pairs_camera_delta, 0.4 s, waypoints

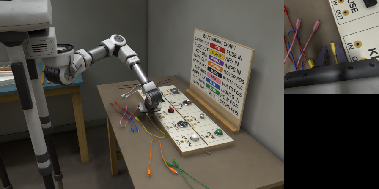R 27 105 1360, -13 42 90, 98 -10 19, 23. Base. Camera 700, -1 -90 -43

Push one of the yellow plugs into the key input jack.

position x=+1 y=+2 z=+1 grip=-23
